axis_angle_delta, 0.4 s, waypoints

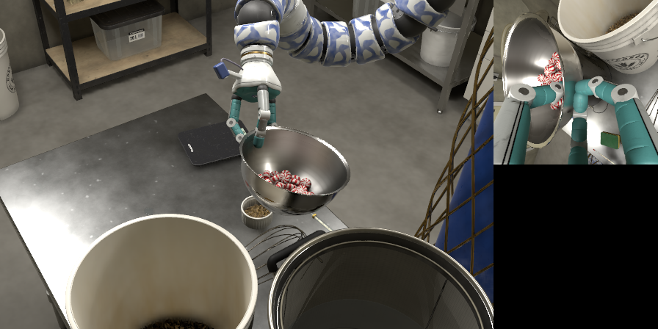R 755 -95 534, 45 67 -58, -12 -60 -79, 2, tips 0 -11 143, 9 3 142, 0 7 138. Camera 1250 560 1233, -43 -60 -67, -82 57 3

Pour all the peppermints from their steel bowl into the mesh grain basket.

position: 1.1 7.8 0.4; rotation: -0.04 -0.63 0.77 6.2; gripper: 1.1; thumb: 0.0 1.9 -1.3; index: -2.4 -1.2 -1.9; middle: 1.2 -1.7 -1.3
